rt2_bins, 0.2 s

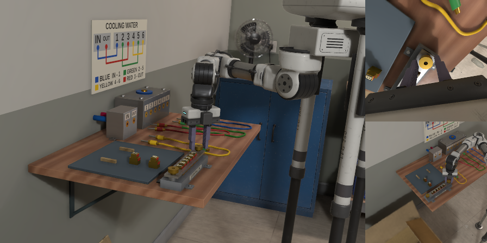R 551 29 58, 0 -1 -100, -96 -29 0, 36. Base. Camera 847 1292 470, -18 -95 -25, -98 17 6

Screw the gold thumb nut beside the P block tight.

0 128 128 128 128 128 134 197 128 128 128
